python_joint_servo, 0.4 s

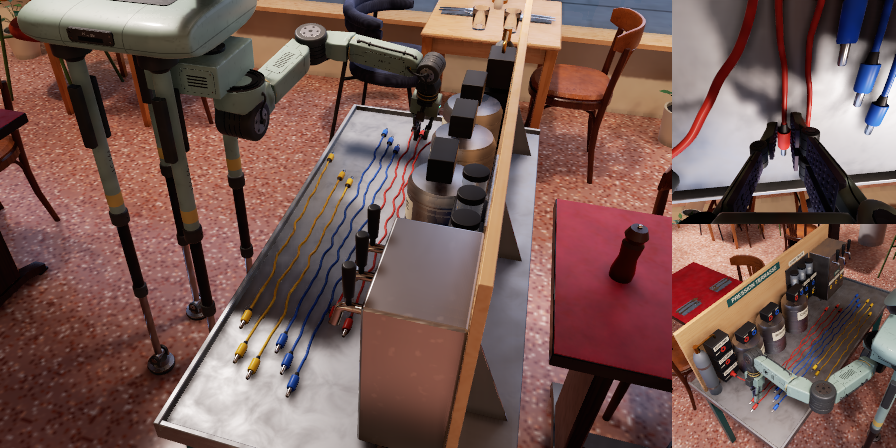R joints -85 103 95 93 -90 -91 -96, 638 391 21, -7 22 -97, -100 2 8, 15. Torso joints 569. Base. Camera 880 -1229 922, -24 75 -62, 95 31 0
arm.servo_j([-1.475, 1.792, 1.650, 1.621, -1.573, -1.583, -1.675])
arm.gripper.move(0.015)
torso.move(0.569)
base.move(0.000, 0.000, 0.000)

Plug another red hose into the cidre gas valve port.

arm.servo_j([-1.478, 1.822, 1.609, 1.612, -1.599, -1.607, -1.613])
arm.gripper.move(0.000)
